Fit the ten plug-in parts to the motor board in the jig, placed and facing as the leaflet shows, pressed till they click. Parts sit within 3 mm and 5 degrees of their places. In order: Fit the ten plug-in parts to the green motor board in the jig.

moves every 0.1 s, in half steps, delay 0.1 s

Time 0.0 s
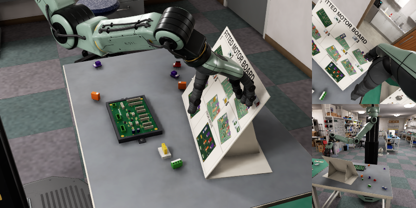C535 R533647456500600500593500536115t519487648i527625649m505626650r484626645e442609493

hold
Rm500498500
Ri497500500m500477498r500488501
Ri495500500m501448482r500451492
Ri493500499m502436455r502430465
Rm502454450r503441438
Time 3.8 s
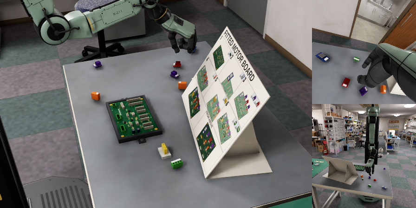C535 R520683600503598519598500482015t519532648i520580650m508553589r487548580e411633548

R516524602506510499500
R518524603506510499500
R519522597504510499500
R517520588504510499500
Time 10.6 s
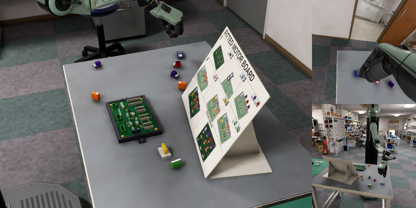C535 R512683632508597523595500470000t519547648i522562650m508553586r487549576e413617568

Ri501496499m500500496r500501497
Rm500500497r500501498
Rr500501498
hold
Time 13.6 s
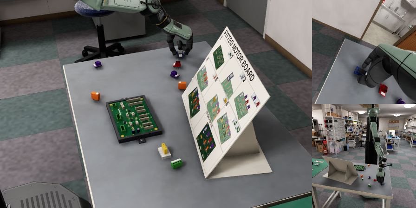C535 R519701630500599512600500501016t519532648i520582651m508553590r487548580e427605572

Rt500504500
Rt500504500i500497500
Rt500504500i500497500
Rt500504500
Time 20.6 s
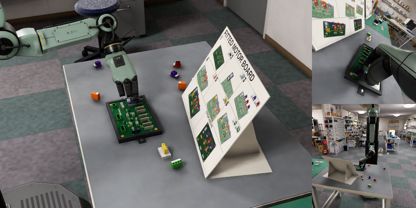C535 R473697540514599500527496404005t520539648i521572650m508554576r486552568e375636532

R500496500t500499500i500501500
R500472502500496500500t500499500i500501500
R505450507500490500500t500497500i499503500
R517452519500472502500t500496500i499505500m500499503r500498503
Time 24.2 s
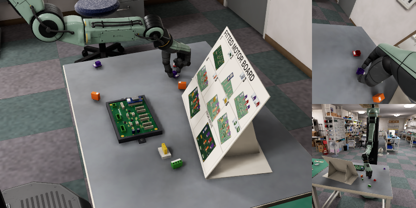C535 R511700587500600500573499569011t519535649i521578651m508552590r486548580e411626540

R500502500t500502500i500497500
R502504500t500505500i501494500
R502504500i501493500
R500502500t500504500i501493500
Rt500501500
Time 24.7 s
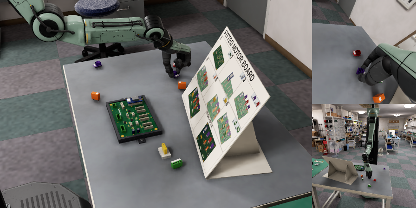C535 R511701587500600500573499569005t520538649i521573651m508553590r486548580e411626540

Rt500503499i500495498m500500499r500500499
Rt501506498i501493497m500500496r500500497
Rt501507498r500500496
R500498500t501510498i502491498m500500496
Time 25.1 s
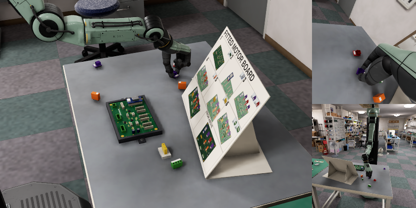C535 R511701587500600501573499569004t520538649i521570650m508553588r486548578e411626540

R500486500m500500496r500500497
R500468500i501490497m500500496r500500497
R500448498500502500500m500500496r500500497
R497434493500506500500m500500496r500501497
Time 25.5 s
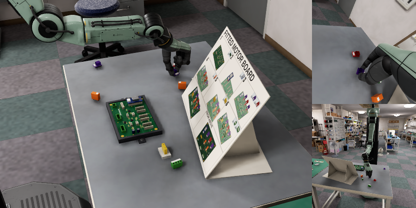C535 R511698587501600501573499569002t520540649i522570651m508553583r486548574e410626540

R493434472500520500500r500501497
R485446449500536502500m500500497r500501497
R477470425500552502500m500501497r500501497
R475490412500562500500
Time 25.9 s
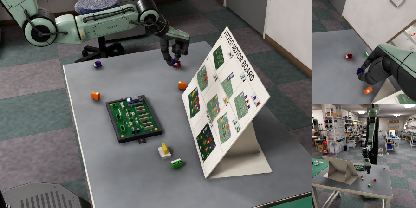C535 R509684581501600501582499557003t519539649i521569650m508553579r486549570e403629538

R474500408500566500500
R474502406498566500500m500500499r500502499
R472502406498568500500
R472502406498568502500
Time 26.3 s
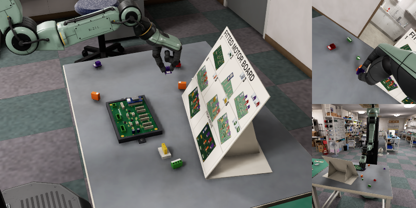C535 R503683561501600501599499512003t519539649i521569650m508554576r486551568e390634534

R474500408498566502500
R474500406498566500500
R472502406496568499500
R472502406496568501500
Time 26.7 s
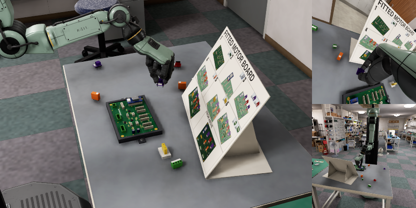C535 R497683541502600501593499463003t519539649i521569650m508554576r486552568e382635531

R474500406498566502500
R474502406498566502500
R474504408498566502500
R475510412498564502500
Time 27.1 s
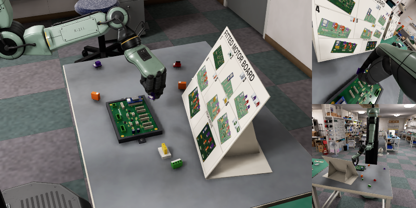C535 R491683521502600500563499422003t519539649i521569650m508554576r486552568e382635531

R482528432498550502500
R488548453496534501500
R492550476496518501500
R497540493
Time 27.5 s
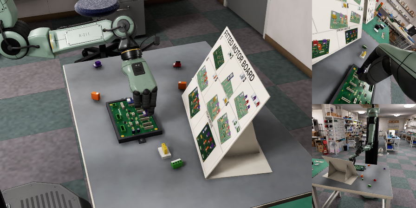C535 R486689505501600499530499405003t519539649i521569650m508554576r486552568e386634530

R500522500
R500508500500500500500
hold
hold
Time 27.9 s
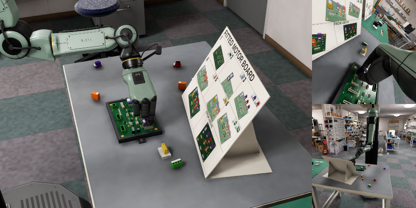C535 R486694505501600498528498404003t519539649i521569650m508554576r486552568e387634530

R498500500503500496500
R498502500503500492500
R498504498503500492500
R498506498
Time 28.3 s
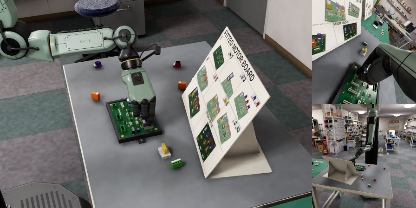C535 R486695505503600500528499404003t519539649i521569650m508554576r486552568e385635529

R500510500
R500514500
R498520502
R496526501
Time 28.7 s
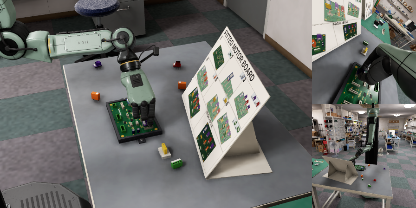C535 R486696504505600501528499404003t519539649i521569650m508554576r486552568e385635529

R496528501
R498526502
R500520502
R500514502
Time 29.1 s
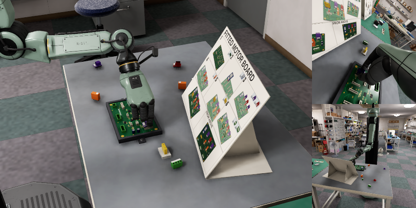C535 R485697504506600500527499404003t519539649i522569650m508554576r486552568e384635529

R500512502
hold
hold
R502506502
R502498502
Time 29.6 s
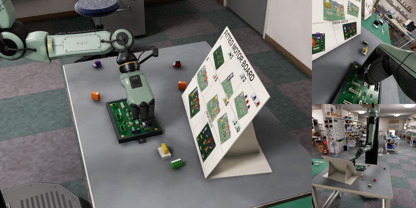C535 R485697504506600500527499404003t519539649i522569650m508554576r486552568e384635529

R502490500
R502484500
R500486500
hold
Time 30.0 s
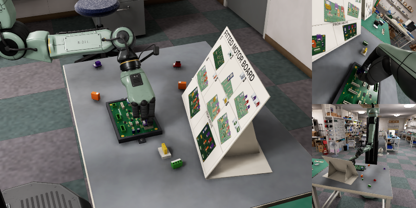C535 R486695504505600501527499404003t519539649i521569650m508554576r486552568e384635529

hold
hold
R502500500497502506500
R504502503496502509500
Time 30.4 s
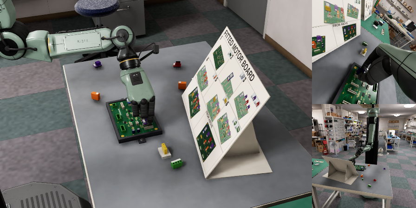C535 R486694504505600501528499404003t519539649i521569650m508554576r486552568e384635529

R504504503496502511500
R504504501496504513500
hold
hold
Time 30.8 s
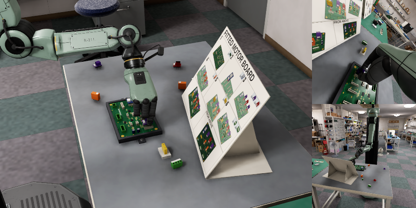C535 R486695504496600497525498403003t519539649i521569650m508554576r486552568e390634530

hold
hold
R500500502
hold
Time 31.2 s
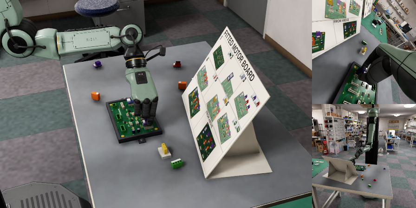C535 R486695504495600497525499403003t519539649i521569650m508554576r486552568e391634530

R502504500
R500508500
R500510500
R498514502
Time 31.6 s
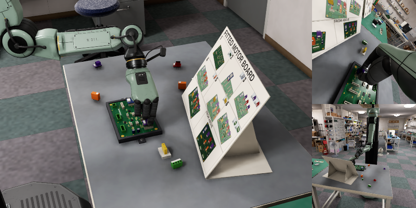C535 R486695505496600497525498403003t519539649i521569650m508554576r486552568e391633530

R498520502
R496526501500500500500
R496528501
hold
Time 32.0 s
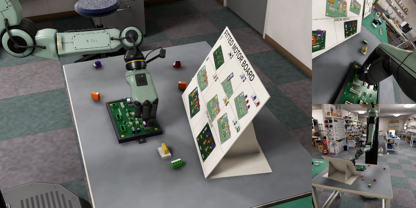C535 R486697505496600497525498403003t519539649i521569650m508554576r486552568e391633530

R496514501
R498510502
R498508500
hold
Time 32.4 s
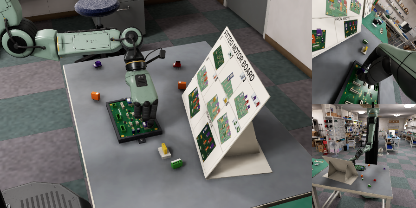C535 R486697505496600497525498403003t519539649i521569650m508554576r486552568e391634530

hold
R498504502t501507498i501493498
R498502502t500502499i500498499
R498500500t500499500i500500499
R498496502500498500500i500501500
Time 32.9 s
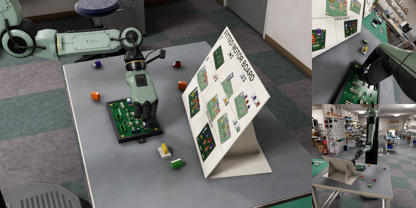C535 R486697505496600497525498403004t519539649i521570650m508554576r486552568e391634530

R499472504t500499500
R502450511500492500500t500499500i500501500
R510450534500472502500t500497500i500502500
R518464558500454502500t500494500i499507500m500499506r500498505
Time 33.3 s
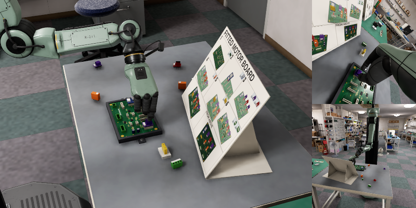C535 R486690507496600497531498405006t519537649i521571650m508554576r486552568e390634530

R524482573500442502500i499508500m500499505r500497508
R523498579500436502500t501497500m500499509r500497508
R522506581500434502500m500500505r500499506
R524506581500434500500m500501505r500499504
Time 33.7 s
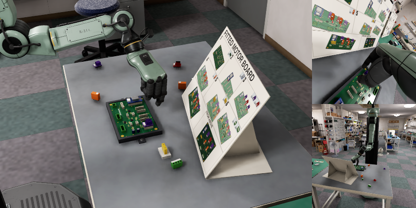C535 R491687523496600494569498427015t519532649i521580650m508552584r487549576e385635531

R525506579502434500500m500500503r500500503
R524506581502434500500m500500503
R524506581500434500500t500501500
R524506581500434500500m499500502
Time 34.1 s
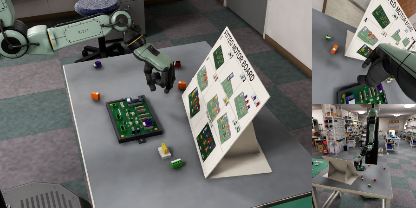C535 R497688540498600492595499469015t520532649i520580650m508552588r486549579e384635532

R524504581502434500500
R525504579502434498500
R525504579500434498500
R523506579500434500500
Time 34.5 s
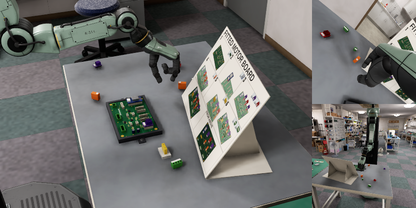C535 R502689558502600490598499519014t520533649i521580650m508552589r486549579e388634533

R525506579502434500500
R525506579502434500500
R525504579500434498500
R525504579500434498500
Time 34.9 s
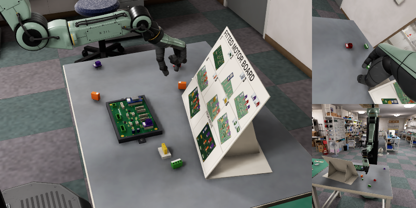C535 R508690576507599491577500564014t520533649i521580650m508552589r486549579e399631536

R525504579502434500500
R525504579502436500500
R524502571502442498500
R519502562502448500500
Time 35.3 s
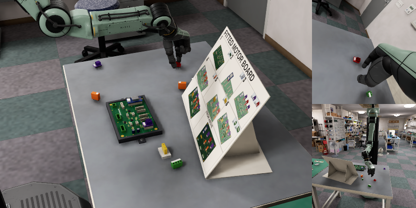C535 R513692593511599495538500593014t520533649i521580650m508552589r486549579e416623542

R514500547502460500500
R509500532502472500500
R503500515500486500500
hold
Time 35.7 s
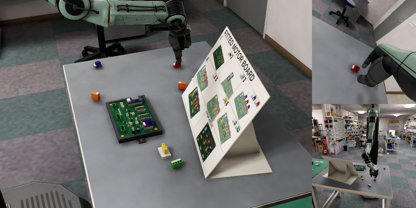C535 R516692602512599499511500599014t520533649i521580650m508552589r486549579e431612548

R500500500
hold
R500500502t500501500i500498500
R494508511t500503499i500497499
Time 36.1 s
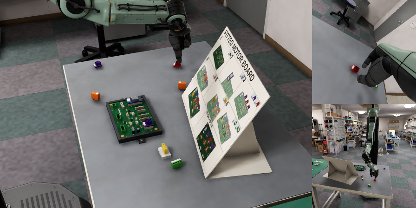C535 R516692603512599498511500599014t520533649i521580650m508552589r486549579e432611548

R488516522t500507499i500493499m500500497r500500498
R488524522t500501500i500499500m501500500r500500501
R493528515t500502500i500497500m500500499r500500499
R497528506502500500500t500497501i500502501m500500502r500500501
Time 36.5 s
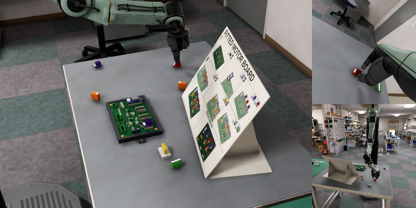C535 R514696607512599498511500599008t520537648i521576650m508552588r486549579e432611550

R500524502
R500514500
hold
hold
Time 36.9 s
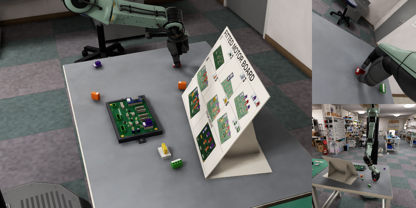C535 R514700607512599499511500599011t520535649i521577651m508552589r486549579e435608551

hold
R500504498t500503500i500497500
R500506498t500506500i501493500
Rt500506500
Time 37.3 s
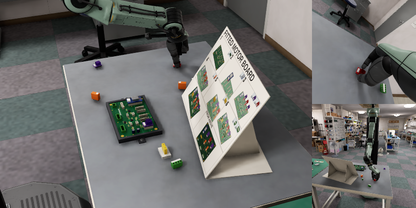C535 R514701607512599499511500599009t520536649i521576651m508552589r486549579e435608551

Rt500505500i501493500
Rt500503499i500496499
Rt500506498i500493498m500500498r500500498
R500502500t501507497i501493497m500500496r500500496
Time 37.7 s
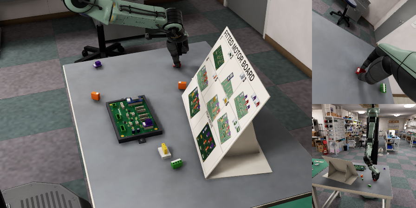C535 R514701607512599499511499599003t520539649i521571651m508552589r486549579e435608551

Rt501510497i502490497
R500498500t501511497i502490497m500500496r500500497
R500486500m500500496r500500497
R500470500i501490497m500500496r500500497
